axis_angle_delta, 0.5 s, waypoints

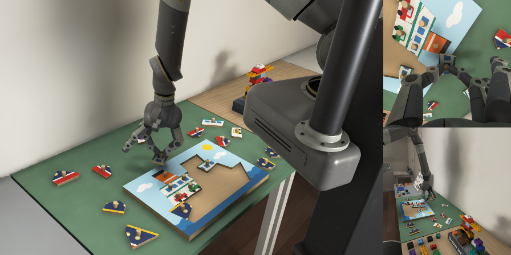R 468 210 84, 1 1 -100, 65 76 1, 7, tips 0 -18 175, 30 105 172, 0 12 177, -30 103 173. Base. Camera -436 630 782, 74 -43 -52, -45 -89 9

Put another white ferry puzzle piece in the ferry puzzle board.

position: -7.0 -8.7 -0.5; rotation: -0.01 0.01 -1.00 24.8; gripper: 0.0; thumb: 0.0 0.8 -0.3; index: 0.0 -0.8 0.4; middle: 0.0 -1.3 -0.5; ring: 0.0 -0.7 0.3
base: 0.0 0.0 0.0
